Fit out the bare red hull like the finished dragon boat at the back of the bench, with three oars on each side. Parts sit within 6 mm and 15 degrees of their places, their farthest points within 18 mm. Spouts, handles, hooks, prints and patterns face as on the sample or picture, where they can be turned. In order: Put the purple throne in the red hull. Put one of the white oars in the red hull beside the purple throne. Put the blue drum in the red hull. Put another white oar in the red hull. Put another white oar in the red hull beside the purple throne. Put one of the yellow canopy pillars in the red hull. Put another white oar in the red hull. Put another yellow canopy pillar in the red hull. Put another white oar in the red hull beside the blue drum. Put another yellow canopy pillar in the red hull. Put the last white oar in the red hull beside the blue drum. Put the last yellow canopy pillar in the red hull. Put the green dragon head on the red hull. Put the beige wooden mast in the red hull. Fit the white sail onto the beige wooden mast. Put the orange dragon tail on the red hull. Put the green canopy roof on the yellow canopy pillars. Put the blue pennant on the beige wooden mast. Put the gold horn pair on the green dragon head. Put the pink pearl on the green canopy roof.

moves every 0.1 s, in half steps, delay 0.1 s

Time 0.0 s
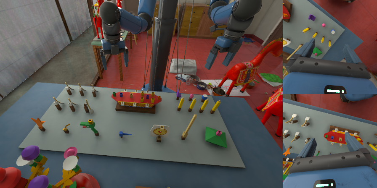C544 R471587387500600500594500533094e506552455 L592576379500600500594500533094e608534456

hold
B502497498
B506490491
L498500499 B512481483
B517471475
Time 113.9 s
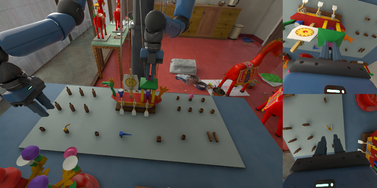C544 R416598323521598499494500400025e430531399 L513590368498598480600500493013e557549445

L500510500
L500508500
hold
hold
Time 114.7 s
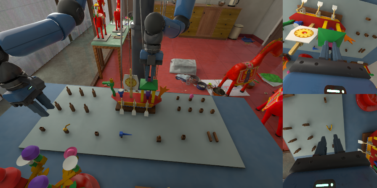C544 R416598323521598499494500400025e430531399 L513591368499598480600500493014e557549445

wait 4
L500498500
hold
L500490500
L502478501
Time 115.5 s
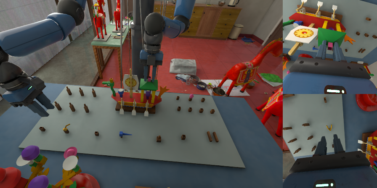C544 R416598323521598499494500400025e430531399 L513591368499598480600500493025e557549445

L498466499
L495456493500502500500
L489462479497512500504
L477480456492528501500
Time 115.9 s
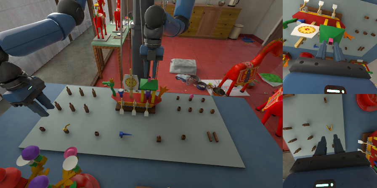C544 R416598323521598499494500400025e430531399 L512583367498598479600500491025e555549442

L465500437486548504500
L453516421479568508500
L446526413477582511500
L443532410477588517500
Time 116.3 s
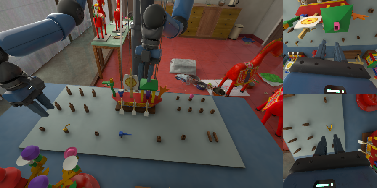C544 R416598323521598499494500400025e430531399 L504584352484594471587500451029e551549435

L442534412479590521500
L442532414482590524500
L447530421486582525500
L456526435493570523500
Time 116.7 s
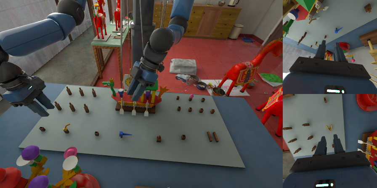C544 R416598323521598498494500400025e430531399 L491591333452586481538500407029e546545416

L463524446497560519500
L469524454498546514500
L475526462498530511500
L484524475498516506500
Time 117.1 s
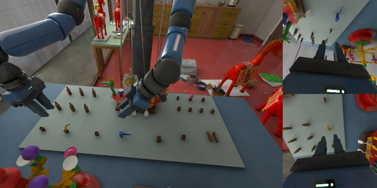C544 R416598323521598499494500400025e430531399 L483597321437578502498501400029e541534393

L494520489
L498512499
hold
hold
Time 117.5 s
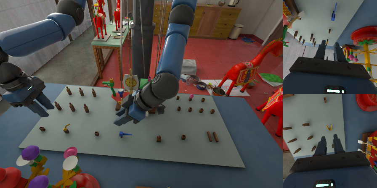C544 R416598323521598499494500400025e430531399 L482601319436577504493500400029e540531389

L500500500
hold
hold
R500508500e500508500 L500508500e500508497
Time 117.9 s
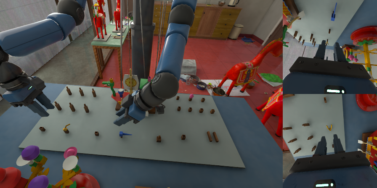C544 R416598323521598499494500400025e430531399 L482601319436577504494500400029e540531389

R500524500e500524500 L502524501e500524497
R499540502e500536500 L502538501e500536497
R500548500e498540499 L500548500e498536496
R500546500e500538497 L498546499e500536494
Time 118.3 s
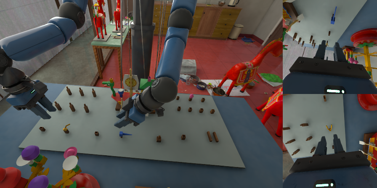C544 R416605323521598499494500400025e430538399 L482608319436577504494500400029e540537389

R500542500e501538498 L500542500e500536497
R500536500e500538500 L502536501e500538500
R500534500e500538500 L502536501e500538500
R502534501e500540500 L500536500e500540500
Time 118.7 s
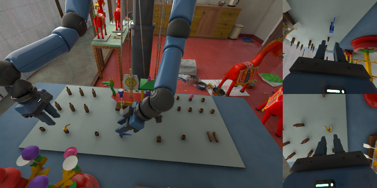C544 R416614323521598499494500400025e430546399 L482617319436577504494500400029e540545389

R502530501e502542501 L500530500e500544503
R500518500e502534501 L500516500e500536506
hold
hold
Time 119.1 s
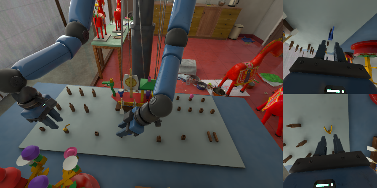C544 R416620323521598499494500400025e430553399 L482622318436577504494500400029e540552389

hold
hold
hold
L499506502
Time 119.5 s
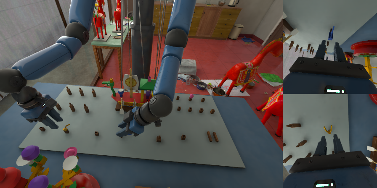C544 R416619323521598498494500400025e430553399 L482622319436577504494500400029e540552389

L500510503501500498500
L500516503
L502518501
L500520503
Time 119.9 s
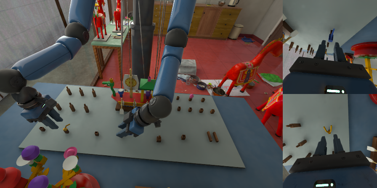C544 R416620323521598499494500400025e430553399 L482625319437577504494500400029e540551388

L500520500
L500514500
L500508500500500500479
L500506500
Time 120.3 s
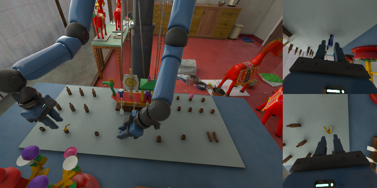C544 R416620323521598499494500400025e430553399 L482629319437577504494500400029e539549386

L500502500
hold
hold
hold
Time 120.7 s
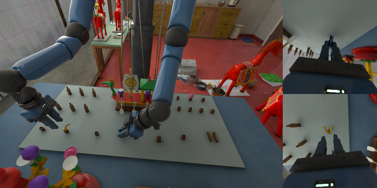C544 R416620323521598499494500400025e430553399 L482629319437577504494500400013e539548385

L500500500500500500495
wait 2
R500494500 L500496500e500498503
R500482500e500482500 L500482500e500484503
R500466500e500466500 L502466501e500468500
R500460500e500458500 L502460501e500458500
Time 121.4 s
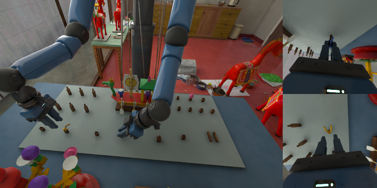C544 R416617323521598499494500400025e430549399 L482627319437577504494501400013e539545386

R500466503e500464500 L500466503e498462499
R500480503e500478500 L499480502e498478499
hold
hold
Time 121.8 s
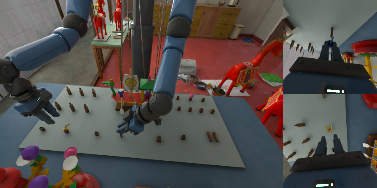C544 R416611323521598499494500400025e430544399 L482621319437577504494500400013e539540385

hold
hold
L502496501
R502506501 L502484501
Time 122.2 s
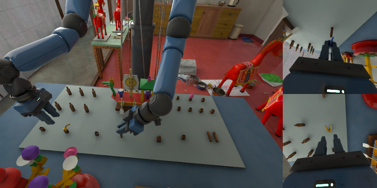C544 R416611323521598499494500400025e430544399 L482621319437577504494500400013e539540386

R500518500 L502470504
R500528500 L501446511
R500534500 L501424523
R500528500 L505414539
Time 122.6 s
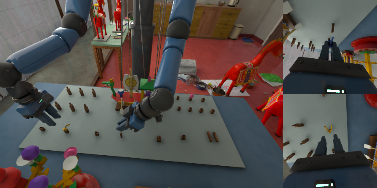C544 R416616323521598499494500400025e429543398 L482612320437577504494500400013e541547394

R500518500 L508412555
R500508503 L510414567501502498500
L510420576
R500500500 L511428582
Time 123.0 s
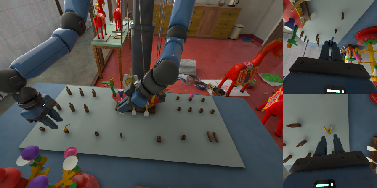C544 R416619323521598499494500400025e429543397 L484593333438578504494500400013e545555408

L512434586
L514436587
L511438587501502498500
L511444587
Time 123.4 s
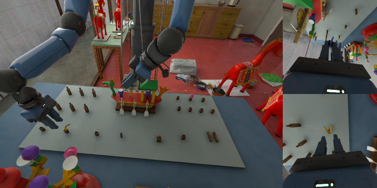C544 R416620323521598499494500400025e429542397 L487578351438578504494500400013e548559422

L512454583
L509474569
L508494552
L505510531
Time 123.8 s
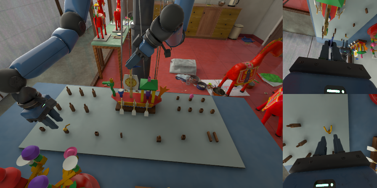C544 R416619323521598499494500400025e429542397 L489570368439579504493500400013e551561432

L501518511
L499514502
hold
L500500500
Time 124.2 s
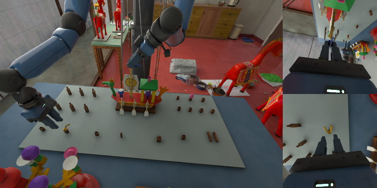C544 R416620323521598499494500400025e429542397 L490573370438579505493501400013e552562434

hold
hold
hold
R499506502 L502502501
R499516502502502501500 L502506501497502500500
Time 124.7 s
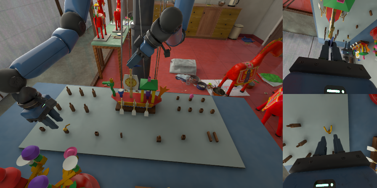C544 R416620323521598499494500400025e429542397 L490573370438579505493501400013e552562435

R500524500 L500508500
R500530500 L500510500
R500532500 L500514500
R500530500 L500516500
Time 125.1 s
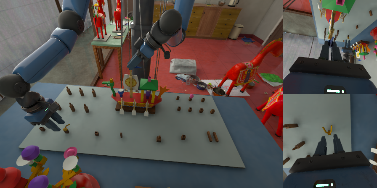C544 R416627323520598499493501400025e428540394 L490576370438579505492499400013e553562436

R500522500 L500516500
R500514500500500500481 L500514500
R500508500 L500512500
R500504500 L500510500
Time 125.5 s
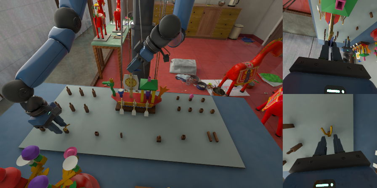C544 R416630323521598499493501400019e427537391 L490579370438579505492499400013e553562437

L500506500
hold
hold
R500500500500500500497
hold
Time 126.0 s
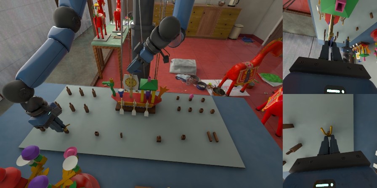C544 R416631323520598499493501400008e427537391 L490579370438578504492499400013e553562437

hold
L502500501500500500512
hold
L500500500
hold
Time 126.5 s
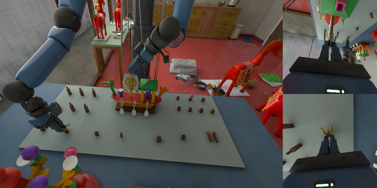C544 R416631323520598499493501400008e427537391 L490579370438578505492499400020e553562437

hold
hold
hold
hold
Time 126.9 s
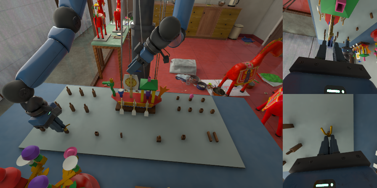C544 R416631323521598499493501400008e427537391 L490579370438578505492499400025e553562437

R500496500e500496503 L500494500
R500482500e500484503 L500480500e498482499
R500466500e502470504 L500466500e498466499
R500454500e503464505 L499456502e498460499
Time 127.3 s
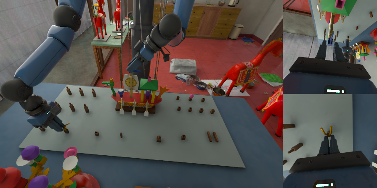C544 R416627323520598499493500400008e427534392 L490575370438578505492499400025e553558437

R502454501e502466507 L500454503e500460497
R502460501e500464503 L502460501e500460500
R500474500e498456493 L500474500e502464504
Re498472493 Le502480504
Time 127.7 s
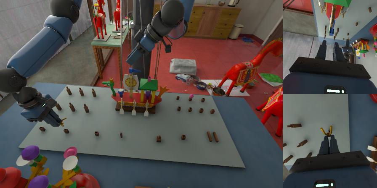C544 R416618323520598499493500400008e427526392 L490567370438578504492499400025e553550437

hold
hold
hold
hold
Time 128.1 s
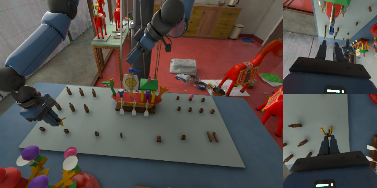C544 R416618323520598499493501400008e427525391 L490567370438578505492499400025e553550437

R502490504 L506494502
R506482508 L514492502500496500513
R518474519 L533504502501488498500
R533466532 L550518504500476497500
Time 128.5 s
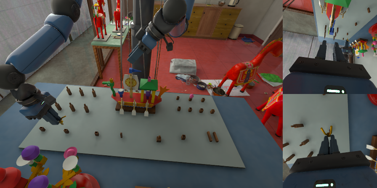C544 R417615325520598499493501400008e430530397 L493567370438579502496500400025e554550439

R545462545 L564530503500452494500
R553460555 L572538503501430493500
R558462559 L577542501502418491500
R558464559 L578544499504412493500
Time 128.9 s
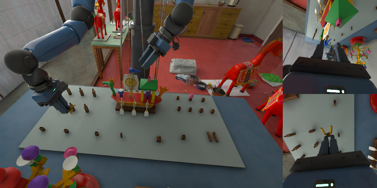C544 R428606336520598499493500400008e438541413 L509575371448582476542500409038e560548459

R556464557 L581544499504410493500
R556466555 L581544502507410492500
R556466555 L581546502508410494500
R556464555 L582546503507410495500
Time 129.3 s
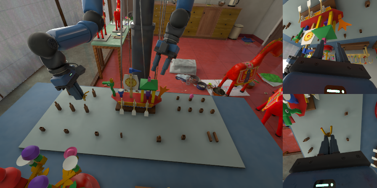C544 R440599348520598499493500400008e443547428 L526585371477586454590500456038e566544473

R557464556 L583544509508408497500
R557464556 L583544512510408498500
R557466556 L580544512508410499500
R556468555 L579544513509410502500
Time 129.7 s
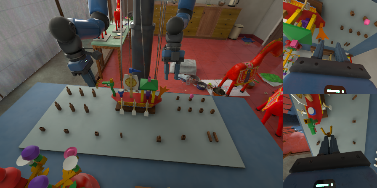C544 R453590361520598499493500400008e447549439 L544594373510589455597500523038e567543474

R549472551 L580544515509408502500
R542478543 L579544516507408504500
R535488533 L575544518508410507500
R526496525 L572544518506412508500
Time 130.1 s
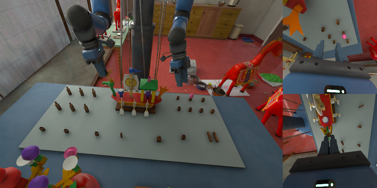C544 R463586370520598499493500400008e448550448 L562604377531592476560500580038e561546469

R514506515 L569544516505418507500
R506510505 L565542514503430505500
R502508501 L556542512502450504500
L545540510500472503500
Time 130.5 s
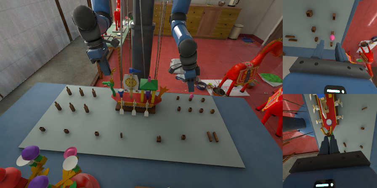C544 R465587372520598499493500400008e448550450 L576614380534594496512500599038e555548462

L527532505500488500500
L511522502500496500500
L503510500
L500502500
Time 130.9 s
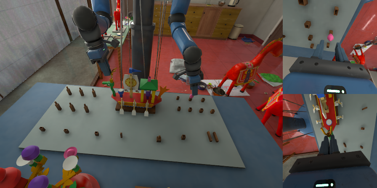C544 R464587372520598499493501400008e448550450 L580619381534594498506500600038e554548460

L500500500
R500500500500502500500
hold
hold
R498500499 L500506500
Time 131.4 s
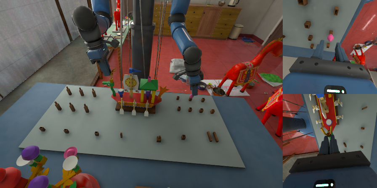C544 R464587372521598499492501400008e448550450 L580619381534594498507500600038e554548460

R496502499 L500512500
R496504499501500498500 L500520500
R497506500 L500526500498500499500
R498506499 L500526500
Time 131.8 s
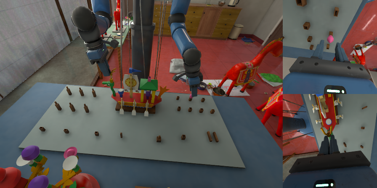C544 R464588372521598499492501400008e448550450 L580623381534594498507500600038e554548459

R500508500 L500524500
R500510500 L500518500
R500510500 L500514500500500500477
L500508500
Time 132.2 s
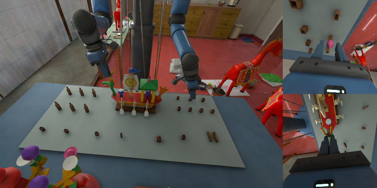C544 R464590372521598500492501400008e448550450 L580628381534594497507500600038e554548458

hold
L500500500
hold
hold
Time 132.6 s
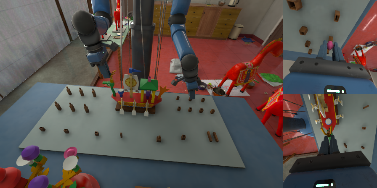C544 R464590372521598500492501400008e448550450 L580629381534594497507500600021e554548458

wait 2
R500502500
R500506500
R500512503
R500514503
R500514500
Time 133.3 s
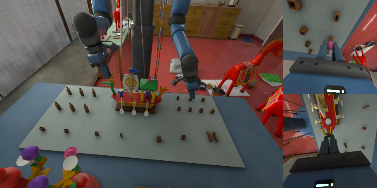C544 R464592372521598500492501400008e448550451 L580629381534594497507500600021e554548458

R500512497
R500508500
hold
hold
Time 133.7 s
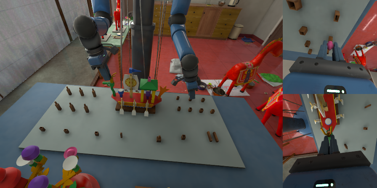C544 R464594372521598499492501400008e448550451 L580629381534594497507500600021e554548458

hold
R500502500500500500513 L500490500
L500478500
R500500500 L499466502
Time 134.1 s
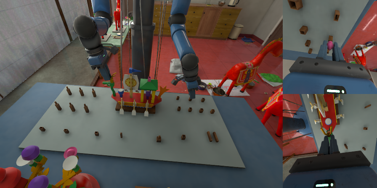C544 R464594372521598499492501400012e448550451 L580626381534594497507500600021e554548459

L496454499500502500500
L480444496500512500500
R498496499 L463440491501524498500
R492490501 L447440488501540498500
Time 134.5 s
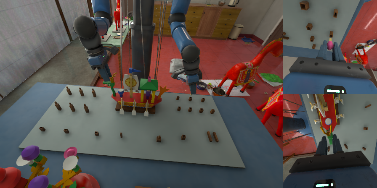C544 R464594372521598499492501400021e448550451 L575615380534594494516500599021e555548462

R483482501 L434444484500552500500
R479476503500496503500 L427448483499558502500
R480470501499486504529 L424450484502560501500
R479468500494468510500 L421450481502560501500
